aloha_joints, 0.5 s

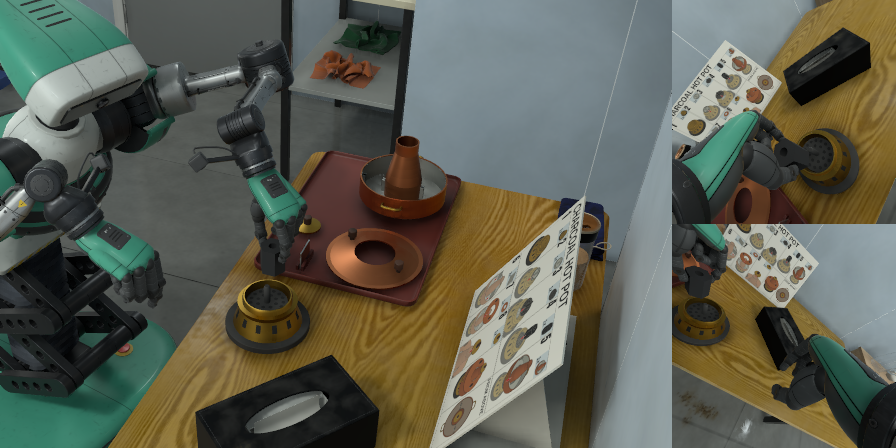R joints 95 65 -34 121 77 -96 35, 541 -241 201, 6 1 -100, 98 20 6, 13, tips 15 27 124, 15 66 126, 6 44 74, -10 40 66, -22 39 60. L joints 135 33 -91 101 79 -73 53, 612 15 155, 1 0 -100, -95 31 -1, 22, tips 15 -20 124, 15 -69 125, 7 -45 63, -10 -42 56, -22 -42 51. Torso joints 56. Base. Camera 1221 -914 1017, -38 72 -59, 87 50 5
[2.361, 0.574, -1.589, 1.756, 1.385, -1.274, 0.932, 0.23, 0.015, -0.020, 0.124, 0.015, -0.069, 0.125, 0.007, -0.045, 0.063, -0.010, -0.042, 0.056, -0.022, -0.042, 0.051, 1.665, 1.126, -0.589, 2.110, 1.337, -1.671, 0.605, 0.14, 0.015, 0.027, 0.124, 0.015, 0.066, 0.126, 0.006, 0.044, 0.074, -0.010, 0.040, 0.066, -0.022, 0.039, 0.060, 0.056, 0.000, 0.000, 0.000]

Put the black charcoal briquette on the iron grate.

[2.337, 0.506, -1.592, 1.707, 1.353, -1.261, 0.958, 0.08, 0.016, -0.035, 0.121, 0.017, -0.054, 0.121, 0.007, -0.044, 0.063, -0.011, -0.042, 0.056, -0.022, -0.042, 0.051, 1.665, 1.127, -0.588, 2.110, 1.338, -1.670, 0.605, 0.14, 0.015, 0.027, 0.124, 0.015, 0.067, 0.126, 0.006, 0.044, 0.074, -0.009, 0.040, 0.066, -0.022, 0.039, 0.060, 0.056, 0.000, 0.000, 0.000]
